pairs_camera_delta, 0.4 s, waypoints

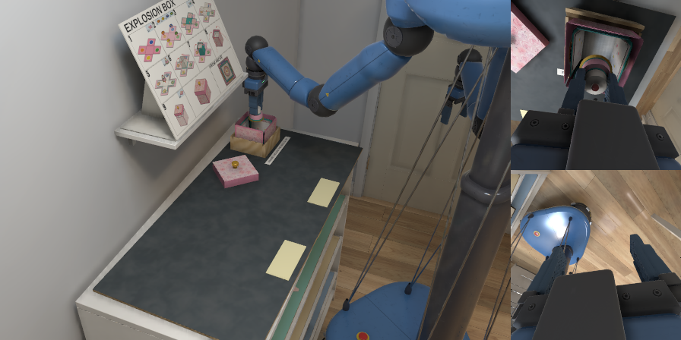R 733 -197 1875, -1 82 58, 84 -30 44, 94. L 3 -215 1779, -1 82 57, 40 -52 76, 31. Base. Camera 1881, 1 -82 -58

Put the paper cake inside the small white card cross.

R: position x=+0 y=+0 z=-1 | L: position x=-4 y=-2 z=+4 rotation rx=+0.4 ry=-0.1 rz=+0.2 grip=-1 | base forward=+0 left=+0 turn_left=+0.0
